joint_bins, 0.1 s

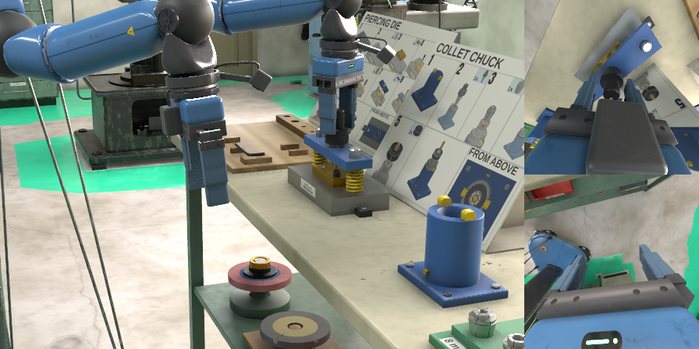R joints 8 19 88 1 -100 132, 574 -283 139, 13 -1 -99, 64 -76 9, 94. L joints -3 28 71 0 -100 168, 602 188 123, 0 0 -100, 26 97 0, 51. Torso joints 830. Base. Camera 1061 -1270 489, -37 88 -29, 92 38 0

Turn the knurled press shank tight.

128 128 128 128 128 128 255 128 127 129 128 128 128 31 128 128 128 128
